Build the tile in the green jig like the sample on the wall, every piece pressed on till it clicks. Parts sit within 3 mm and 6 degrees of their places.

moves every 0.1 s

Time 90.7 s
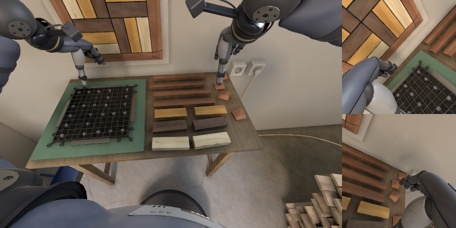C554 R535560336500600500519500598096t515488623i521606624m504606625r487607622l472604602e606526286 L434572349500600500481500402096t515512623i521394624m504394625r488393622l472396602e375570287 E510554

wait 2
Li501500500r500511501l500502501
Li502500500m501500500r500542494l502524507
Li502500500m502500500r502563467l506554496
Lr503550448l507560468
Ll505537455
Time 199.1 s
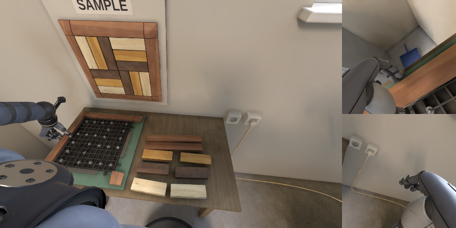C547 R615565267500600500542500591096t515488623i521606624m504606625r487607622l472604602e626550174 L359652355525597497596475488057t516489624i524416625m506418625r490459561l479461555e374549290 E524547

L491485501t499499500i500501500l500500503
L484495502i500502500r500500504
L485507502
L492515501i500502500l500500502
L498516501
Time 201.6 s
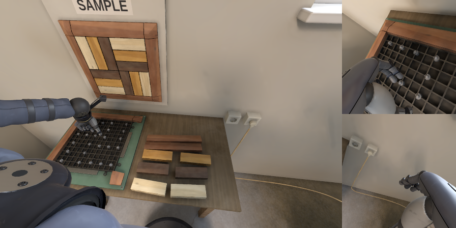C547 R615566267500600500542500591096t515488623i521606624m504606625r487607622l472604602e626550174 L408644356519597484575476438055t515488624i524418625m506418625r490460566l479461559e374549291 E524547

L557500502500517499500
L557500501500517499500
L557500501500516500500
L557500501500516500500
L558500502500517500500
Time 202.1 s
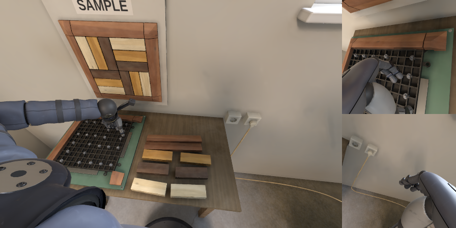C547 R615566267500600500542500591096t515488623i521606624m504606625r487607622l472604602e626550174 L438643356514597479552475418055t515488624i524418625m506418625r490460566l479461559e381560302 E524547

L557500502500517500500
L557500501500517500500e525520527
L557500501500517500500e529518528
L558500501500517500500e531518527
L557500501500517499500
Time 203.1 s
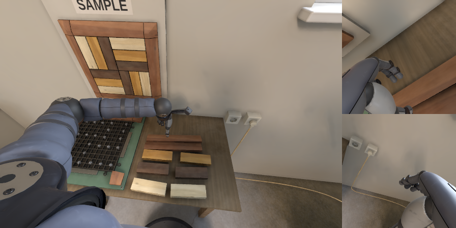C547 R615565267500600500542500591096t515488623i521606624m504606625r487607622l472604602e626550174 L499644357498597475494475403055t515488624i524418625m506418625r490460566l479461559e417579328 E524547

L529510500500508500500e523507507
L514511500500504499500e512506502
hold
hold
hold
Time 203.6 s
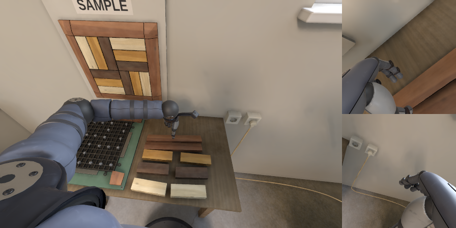C547 R615566267500600500542500591096t515488623i521606624m504606625r487607622l472604602e626550174 L504647357497597475489475404055t515488624i524418625m506418625r490460566l479461559e424581330 E524547

L500500500
L501502498500498500500
L501506495501494500500
L500512494501493500500
L499519495
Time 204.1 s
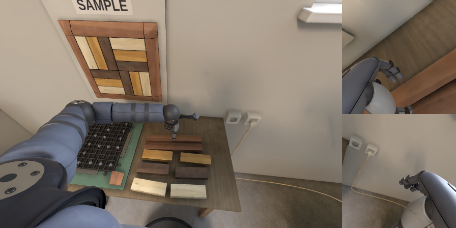C547 R615566267500600500542500591096t515488623i521606624m504606625r487607622l472604602e626550174 L504651355499597476496476403055t515488624i524418625m506418625r490460566l479461559e424583329 E524547

L500520498
L500517500500499500500
L500510500
L500504500
L500502499
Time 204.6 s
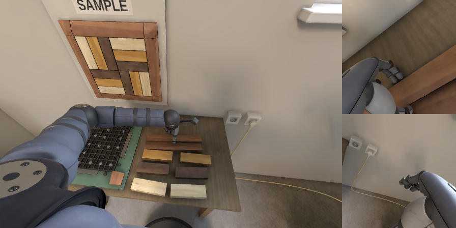C547 R615566267500600500542500591096t515488623i521606624m504606625r487607622l472604602e626550174 L505657355500597476497476403054t515488624i523419625m506418625r490460566l479461559e425586328 E524547

hold
Lt500491500i500508500m500508500
Lt500488500i500512500m500511500
L499502499t500500501i500511500m500512500
L499502499t500494499i500501500m500501499
Lt501480497i499503499m500503498r500500498l500500498
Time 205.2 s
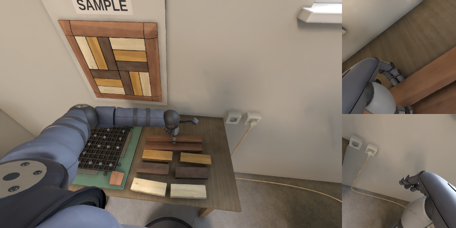C547 R615566267500600500542500591096t515488623i521606624m504606625r487607622l472604602e626550174 L504657355500597476497476403047t515489625i524426625m506426626r490460566l479461559e425586328 E524547

Lt502468493i499507498m500507497r500500497
Lt503469493i499511498m500511497r500500497l501500497
Lt503469492i499514497m500514496r500500497
L499496501i499515497r500500497l501499498
L499485501r500500497l500500498
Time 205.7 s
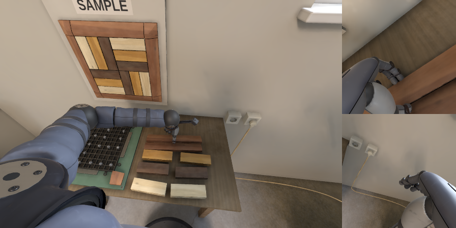C547 R615566267500600500542500591096t515488623i521606624m504606625r487607622l472604602e626550174 L504656355500597476497476403044t515483624i524424625m507424625r490460562l479461556e425586328 E524547

L497476500499503500500r500500497l500500498
L491473498499508500500
L485478497500513500500r500499497l500499498e480481500
L481488497500516500500
L479495497500517500500
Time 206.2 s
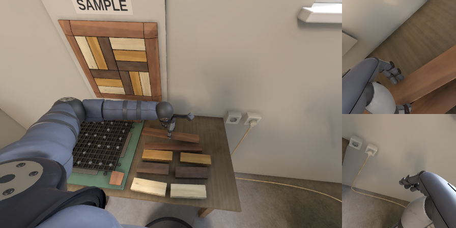C547 R615565267500600500542500591096t515488623i521606624m504606625r487607622l472604602e626550174 L498646354495597476481475405044t515483624i524424625m507423625r490459558l479460553e417579328 E524547

L478498496500518500500r500499499l500499499
L478499495500519500500
L478500496500518500500
L478500496500518500500r499499499l500499499
L478500496500518500500
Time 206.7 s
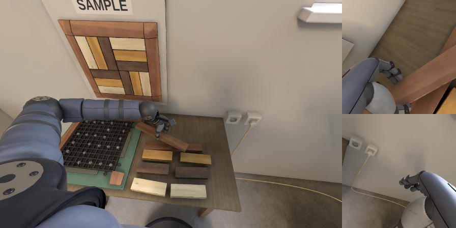C547 R615565267500600500542500591096t515488623i521606624m504606625r487607622l472604602e626550174 L486645352487597479450476417044t515483624i524424625m507423625r490458556l478458551e404573322 E524547

L479500496500518500500
L479499495500518500500
L478499495499518500500
L478500496499518500500
L478500496500518500500t504471492r500499500
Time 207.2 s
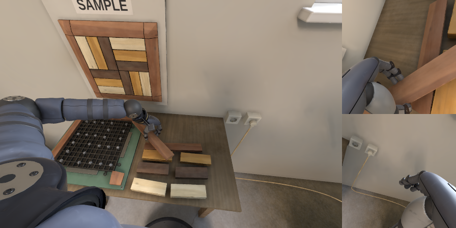C547 R615565267500600500542500591096t515488623i521606624m504606625r487607622l472604602e626550174 L474645350481597484425475438044t515483624i524424625m507423625r490458556l478458551e394568316 E524547

L478499496500519500500
L478499495500519500500
L478500496500518500500
L478500496500518500500
L478500495500519500500
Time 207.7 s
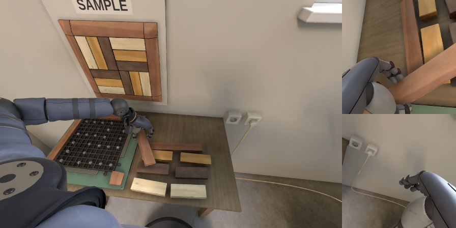C547 R615565267500600500542500591096t515488623i521606624m504606625r487607622l472604602e626550174 L462645348477597492409475467044t517483624i524424625m507424625r490457556l478458551e387563310 E524547

L478500495500519500500
L478500496500518501500
L478499496500518501500
L479499495500518500500
L481499496500516500500
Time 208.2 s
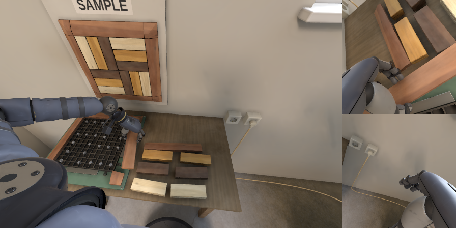C547 R615565267500600500542500591096t515488623i521606624m504606625r487607622l472604602e626550174 L450645346475597500403475499044t517483624i524424625m507424625r490457556l478458551e382560305 E524547

L486500497500512500500
L491500498500507500500
L496500500500503500500t501471493m499514496
hold
hold
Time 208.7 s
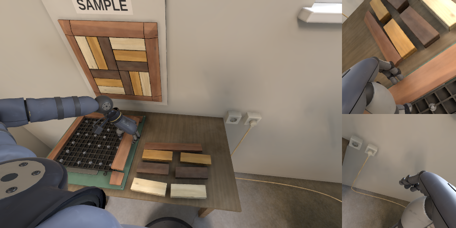C547 R615565267500600500542500591096t515488623i521606624m504606625r487607622l472604602e626550174 L446645345475597503404475511044t516483624i524424625m507424625r490457556l478458551e381559303 E524547

hold
L500505500499500498500
L500511500499501497500
L499514500499501498500
L499513500
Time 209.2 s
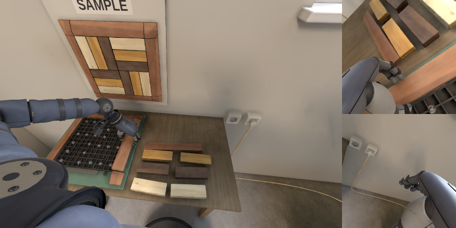C547 R615565267500600500542500591096t515488623i521606624m504606625r487607622l472604602e626550174 L446649345478598502403478512044t516483624i524424625m506424625r490457556l478458551e382560304 E524547

L500511500
L500508500t502478495i499511498m499511497
L500504500t501492499i500504499m500504499
Lt500501500i500499500m500499500
Lt500502500i500498500m500498500
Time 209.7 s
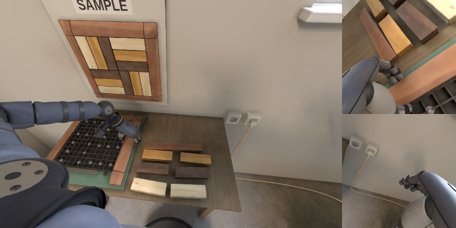C547 R615565267500600500542500591096t515488623i521606624m504606625r487607622l472604602e626550174 L446653346478598502403478512047t516485624i524422625m506422625r490457556l478458551e383562305 E524547

Lt499503500i500497500m500497500
Lt500504500i500496500m500496500
Lt499504500i500496500m500496500r500502503l501502503
Lt499502500i499499500m500499500r500502506l500501503
L501498500r500500505l500501504
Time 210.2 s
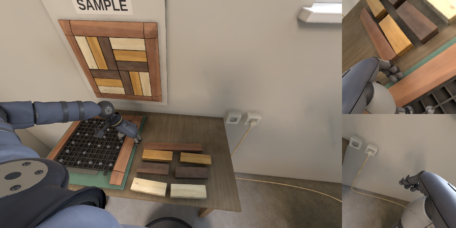C547 R615565267500600500542500591096t515488623i521606624m504606625r487607622l472604602e626550174 L446653346478598502403478512057t515489624i524418625m506418625r490459559l478459553e383561305 E524547

L502490499t500499500r500500503l500501502
L505483499r500500502l501502504
L513488498501500500500r500500502l501501504
L519500497r500500502
L514510498r500500502e507504509
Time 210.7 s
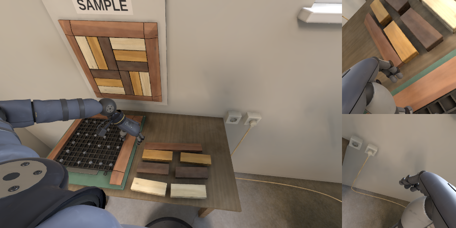C547 R615565267500600500542500591096t515488623i521606624m504606625r487607622l472604602e626550174 L451649345478598503403478512055t515489624i523418625m506418625r490459564l479461559e383561306 E524547

L505515499l500500501
L501515500r500501501
L499515499r500501501
L496515499t499496500
Lt499493501r500500501
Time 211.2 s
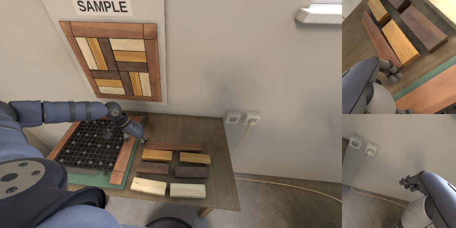C547 R615566267500600500542500591096t515488623i521606624m504606625r487607622l472604602e625550175 L453653346477597504404476511060t515494624i523418625m506418625r490460566l478461559e385563310 E524547

L494514501t500492501
Lt500491501
L494512500t499489501
L494502499t498489501
L495491499499500496500t499488500
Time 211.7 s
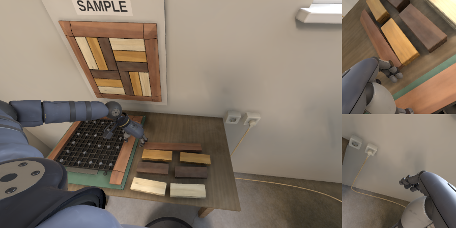C547 R615566267500600500542500591096t515488623i521606624m504606625r487607622l472604602e625550175 L452652345475597504404475511056t515490625i523418625m506418625r490460566l478461560e385563309 E524547

L502484499500496495500t500491500
L510481496501491497500t500499500
L518487492501487498500t500505500
L522494491502483498500t500506500
L522500492502482499500
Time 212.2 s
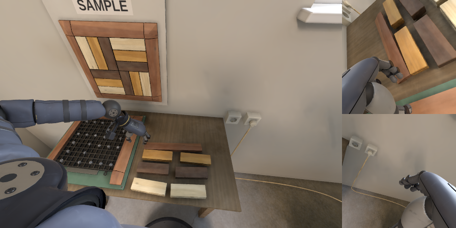C547 R615566267500600500542500591096t515488623i521606624m504606625r487607622l472604602e626550174 L459646342479598501402479493053t515486625i523418625m506418625r490460566l478461560e383561306 E524547

L521501492502482499500
L522501491502481499500
L523500490502481500500
L523499491502481500500
L523500491503481500500
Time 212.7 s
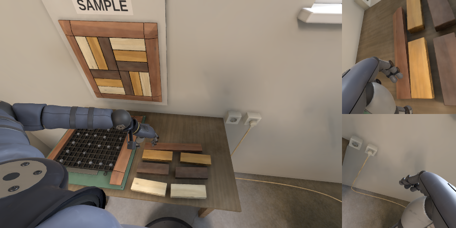C547 R615566267500600500542500591096t515488623i521606624m504606625r487607622l472604602e626550174 L471646337480598498410481460054t515488625i523418625m506418625r490460566l478461560e387565309 E524547

L522501492503481500500
L522500492503481500500e516515514
L522500492502481500500e521516516
L522500492502481500500
L523500491502481501500
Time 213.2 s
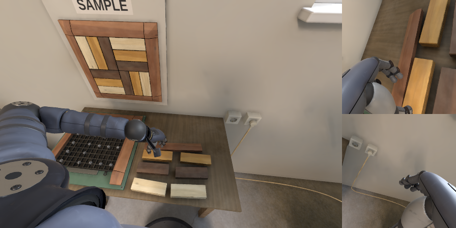C547 R615565267500600500542500591096t515488623i521606624m504606625r487607622l472604602e626550174 L483646332481598496430483431054t515488625i523418625m506418625r490460566l478461560e396573316 E524547

L523500491502481501500
L522500491502482501500
L522500491502482501500
L522500492502482502500
L521501492502483502500
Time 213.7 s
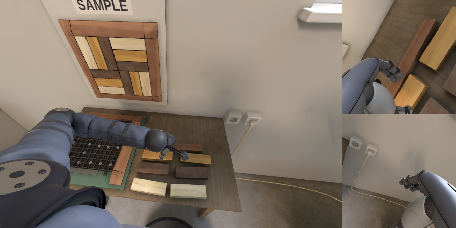C547 R615565267500600500542500591096t515488623i521606624m504606625r487607622l472604602e626550174 L495646327481598493458485410054t515488625i523418625m506418625r490460566l478461560e414587323 E524547

L517501493502486502500
L511500495501490501500
L505500498
L501500499500499500500
hold
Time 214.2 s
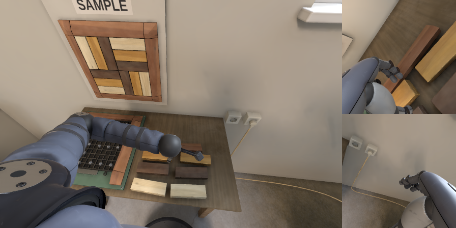C547 R615566267500600500542500591096t515488623i521606624m504606625r487607622l472604602e626550174 L500646325481598491473486405054t515488625i523418625m506418625r490460566l478461560e423592324 E524547

L500500500
L500501501
L500507502e501499501
L500514503
L500514502
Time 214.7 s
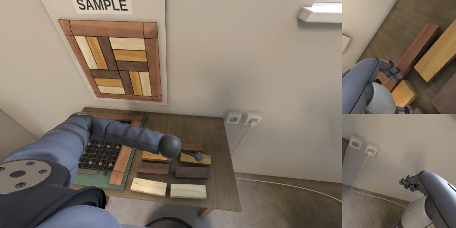C547 R615565267500600500542500591096t515488623i521606624m504606625r487607622l472604602e626550174 L500649326481598491472486405054t515488625i523418625m506418625r490460566l478461560e423592324 E524547

L499510501
L500506504
L500504508
L500502511
L500502513m500498501
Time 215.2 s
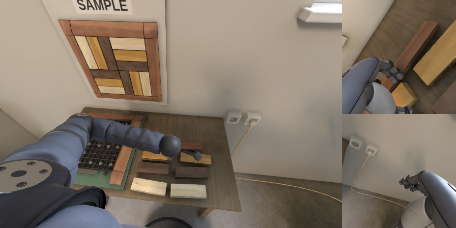C547 R615565267500600500542500591096t515488623i521606624m504606625r487607622l472604602e626550174 L500652329481598492472487405053t515488625i523420625m506420625r490460566l478461560e423593324 E524547

L500502510i501498501
Li501497501m500497501
Li501496501m500496501
Li501495500m500495501
L499502501
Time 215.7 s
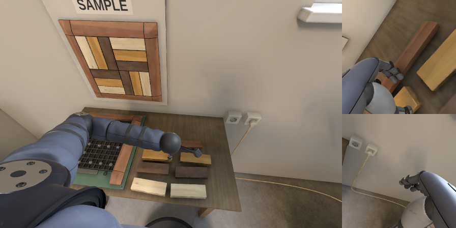C547 R615565267500600500542500591096t515488623i521606624m504606625r487607622l472604602e626550174 L501652331481598492472487405053t515488625i524420626m506420625r490460566l478461560e423592324 E524547

L499496502499499500500i501495500m500495501
L499487504498498500500
L501486512496494498500i500499500m500499500
L502492521494489495500i499502500m500502500
L503498526493486493500e498494502
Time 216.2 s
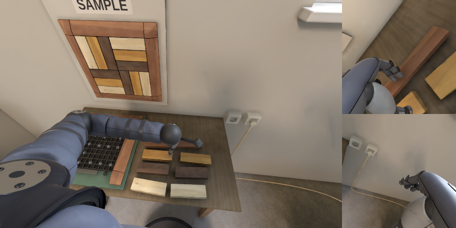C547 R615565267500600500542500591096t515488623i521606624m504606625r487607622l472604602e626550174 L501647336486598485480482404057t515488625i524416626m506416626r490460566l478461560e422590325 E524547

L503500527493485493500
L502499523495487494500i500501500
L501500516497491495500
L500500509498495497500
hold
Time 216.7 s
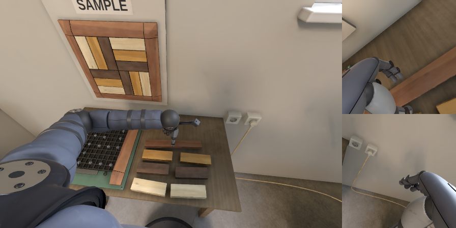C547 R615566267500600500542500591096t515488623i521606624m504606625r487607622l472604602e626550174 L503648346499597475498475403055t515488625i524418626m506417626r490460566l478461560e422589325 E524547

L500500500
hold
hold
L500505501
L500513502501501500500
L500517502
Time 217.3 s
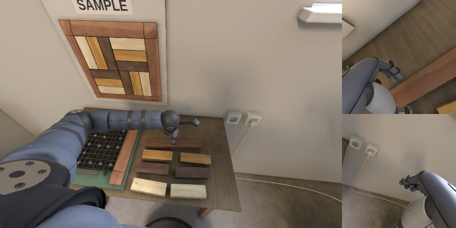C547 R615566267500600500542500591096t515488623i521606624m504606625r487607622l472604602e626550174 L503650346499597475497475403055t515488625i524418626m506417626r490460566l478461560e422590325 E524547

L500517501
L501514500
L500512500
L500507500
hold
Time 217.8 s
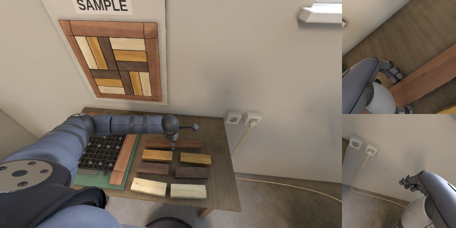C547 R615565267500600500542500591096t515488623i521606624m504606625r487607622l472604602e626550174 L503656347499597476497476403054t515488625i523419625m506418626r490460566l478461560e423593324 E524547

Lm500500499
Lt500499500i500501500m500502500
L499504499t500490500i500510500m500510500
Lt500488500i500512500m500512500
Lt500501500i500512500m500511500
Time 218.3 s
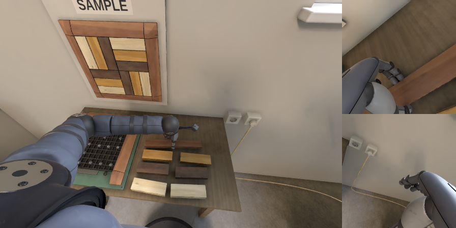C547 R615566267500600500542500591096t515488623i521606624m504606625r487607622l472604602e626550174 L503657347499597477497477403047t515486625i524424626m506424626r490460566l478461560e423593324 E524547

Lt501492499i500501500m500503499r500500499
Lt502478496i499504498m500506497r500500497l501500497
Lt503465492i499507498m500508496
Li499510498m499511496r500500497
Lt503468492i499513498m499514496r500500497l501500498
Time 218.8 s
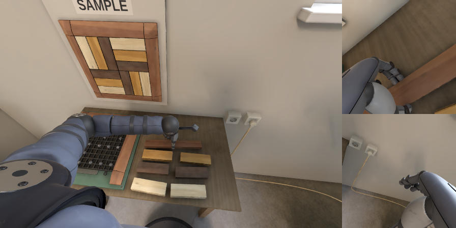C547 R615566267500600500542500591096t515488623i521606624m504606625r487607622l472604602e626550174 L503657347499597476497476403045t515484624i524424625m506424625r490460563l479461557e423593324 E524547

L499494500t503469493i499514498m499515496l501500498
L499483500r500500497l500500498
L496474499499504500500i499515497l500500498
L491472496499509500500t502471493m500516495r500499497l500500498e486482504
L485479494500514500500e479481500
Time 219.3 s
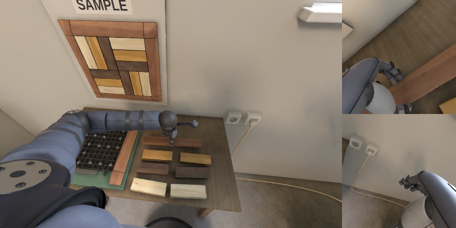C547 R615565267500600500542500591096t515488623i521606624m504606625r487607622l472604602e626550174 L501648345497597475491475404045t515483624i524424626m506424626r490460559l479461554e419588325 E524547

L481488493500517500500r500499498l500499498e475483496
L479495492500518500500
L480498492500518500500
L480499491499519500500i498515497r499499499l500499499
L480499491499519500500
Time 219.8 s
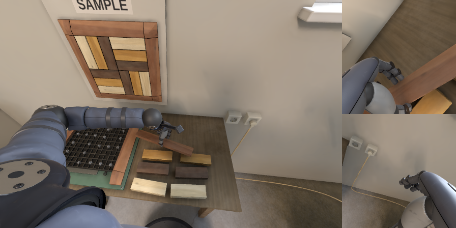C547 R615565267500600500542500591096t515488623i521606624m504606625r487607622l472604602e626550174 L490644341489597478460475412045t515483624i524424626m507424626r490459557l478459552e405580321 E524547

L479499491500519500500
L479500491500518500500r500499499l500499500
L479500491500518500500
L480500492500519500500
L480500492499519500500
